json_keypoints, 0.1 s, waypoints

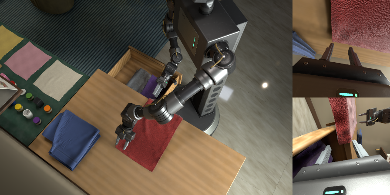R 319 13 786, 78 55 -31, 25 18 95, 69. L 658 282 842, 50 36 -79, -58 82 0, 46. Base. Camera 667 834 2482, -15 -43 -89, -93 37 -3
{"right": {"points": [225.8, -52.5, 822.5, 308.2, 5.3, 743.5, 330.2, 21.3, 828.1]}, "left": {"points": [598.0, 239.6, 937.2, 638.6, 309.6, 842.6, 677.1, 255.4, 842.3]}, "base": [0.0, 0.0, 0.000]}

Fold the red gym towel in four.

{"right": {"points": [241.0, -42.7, 824.7, 322.7, 14.2, 743.0, 345.9, 31.7, 831.8]}, "left": {"points": [601.0, 241.0, 933.0, 642.5, 310.5, 838.4, 680.4, 255.9, 838.2]}}
